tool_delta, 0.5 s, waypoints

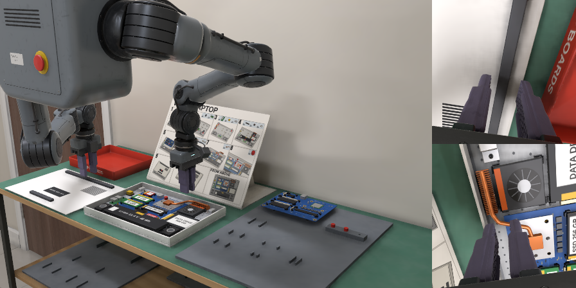R -97 599 1486, 0 100 0, -62 0 -78, 16. L -454 628 1729, 0 100 0, 64 0 77, 31. Base. Camera 671, -1 30 95, 100 2 0

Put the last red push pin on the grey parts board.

R426518513500500500500 L500500500 B500500500
